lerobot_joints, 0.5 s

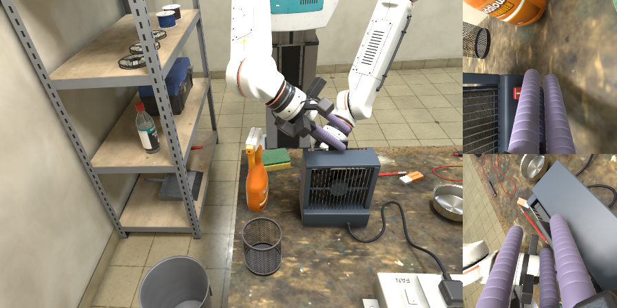R joints 106 -14 -14 45 -133 86 -135, 794 41 956, 0 76 -65, 100 0 0, 38. L joints 106 2 20 85 136 -27 -34, 743 -20 785, 54 -57 -61, -81 -16 -56, 9. Torso joints 737. Camera 1366 -113 1374, -78 -12 -62, -8 99 -9
{"right_j1.pos": 106.4, "right_j2.pos": -14.2, "right_j3.pos": -13.8, "right_j4.pos": 44.5, "right_j5.pos": -133.1, "right_j6.pos": 85.7, "right_j7.pos": -135.2, "right_grip.pos": 33, "left_j1.pos": 105.9, "left_j2.pos": 2.3, "left_j3.pos": 19.5, "left_j4.pos": 84.6, "left_j5.pos": 136.2, "left_j6.pos": -26.9, "left_j7.pos": -34.3, "left_grip.pos": 7, "t1.pos": 737.1}

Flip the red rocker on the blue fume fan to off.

{"right_j1.pos": 104.1, "right_j2.pos": -13.9, "right_j3.pos": -13.9, "right_j4.pos": 42.8, "right_j5.pos": -132.9, "right_j6.pos": 85.0, "right_j7.pos": -135.1, "right_grip.pos": 33, "left_j1.pos": 103.3, "left_j2.pos": 3.0, "left_j3.pos": 20.9, "left_j4.pos": 80.6, "left_j5.pos": 131.9, "left_j6.pos": -24.5, "left_j7.pos": -32.6, "left_grip.pos": 0, "t1.pos": 738.3}
